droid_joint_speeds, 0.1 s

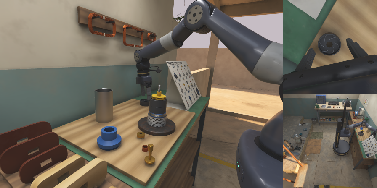R joints 17 62 47 -8 75 -65, 626 -207 66, -10 -11 -99, -77 64 1, 84. Torso joints 492. Base. Camera 237 497 281, 50 -83 -25, -85 -52 4

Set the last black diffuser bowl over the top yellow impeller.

[0.00, 0.07, -0.02, 0.00, -0.05, 0.01, 0.24, -0.001, 0.000, 0.000, 0.00]
